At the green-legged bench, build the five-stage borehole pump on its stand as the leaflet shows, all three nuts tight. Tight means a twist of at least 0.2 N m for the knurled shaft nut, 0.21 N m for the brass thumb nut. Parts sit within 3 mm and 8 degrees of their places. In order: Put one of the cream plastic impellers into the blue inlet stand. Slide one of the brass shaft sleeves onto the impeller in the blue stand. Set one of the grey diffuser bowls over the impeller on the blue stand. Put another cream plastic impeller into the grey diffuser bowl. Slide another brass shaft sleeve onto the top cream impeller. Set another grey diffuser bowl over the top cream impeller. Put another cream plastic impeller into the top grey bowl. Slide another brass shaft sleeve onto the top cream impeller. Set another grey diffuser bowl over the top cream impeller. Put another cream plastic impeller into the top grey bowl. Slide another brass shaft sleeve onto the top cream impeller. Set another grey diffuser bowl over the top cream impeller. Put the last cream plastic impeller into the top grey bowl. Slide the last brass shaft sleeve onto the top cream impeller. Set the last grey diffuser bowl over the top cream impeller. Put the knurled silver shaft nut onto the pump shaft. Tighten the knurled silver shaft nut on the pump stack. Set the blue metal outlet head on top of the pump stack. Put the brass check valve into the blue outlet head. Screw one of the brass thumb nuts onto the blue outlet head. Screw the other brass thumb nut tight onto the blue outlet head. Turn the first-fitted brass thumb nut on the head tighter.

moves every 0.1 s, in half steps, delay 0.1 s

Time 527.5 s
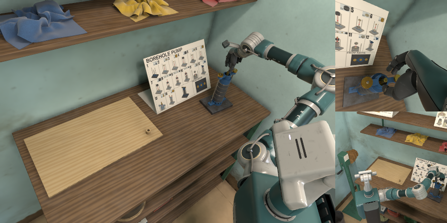C547 R599658477500600500499500600033t515523624i524571626m506571625r490540566l478539559e647603383

R479500485500472500500e522548514
R479500485500472500500
R479500485500470500500
R477500485500470500500
R478502486500470500500e509540516
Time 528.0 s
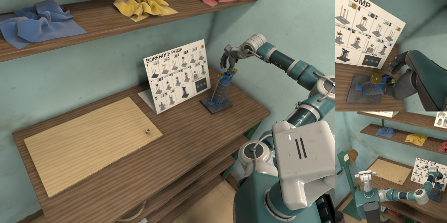C547 R594659473500600500473500596033t515523624i524571626m506571625r490540566l478539559e652612384

R481502487500474500500e509542516
R485500489500478500500e507542517
R490498490500486500500e502528513
hold
R498500497
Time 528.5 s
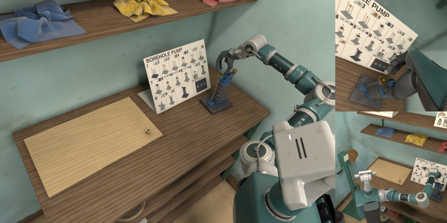C547 R590659471500600500453500589033t515523624i524571626m506571625r490540566l478539559e655621387

hold
hold
hold
R500512500t500501500i500499500m500499500
R500524500
R500528500
